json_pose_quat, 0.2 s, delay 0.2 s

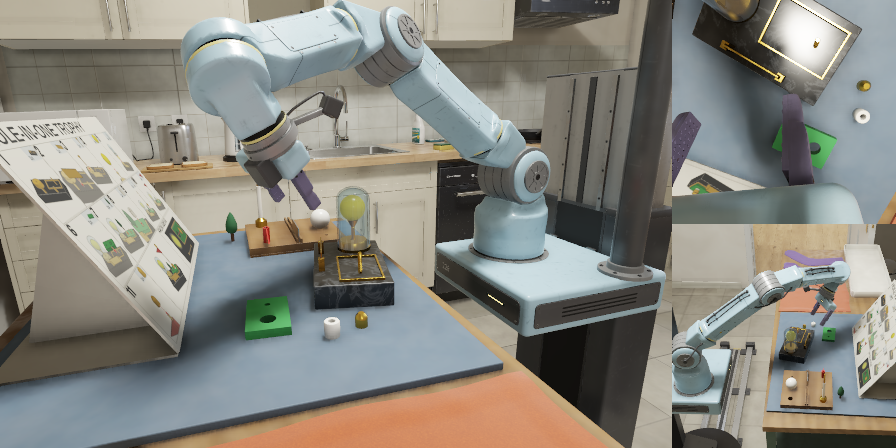R 553 213 159, -49 -24 -84, -45 89 0, 70. Base. Camera 669 757 279, -26 -93 -27, -96 28 -4
{"arm": {"position": [0.553, 0.213, 0.159], "rotation": [0.276, 0.224, -0.933, 0.064], "gripper": 0.070}, "base": [0.000, 0.000, 0.000]}

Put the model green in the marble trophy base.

{"arm": {"position": [0.575, 0.247, 0.148], "rotation": [0.220, 0.476, -0.842, 0.125]}}
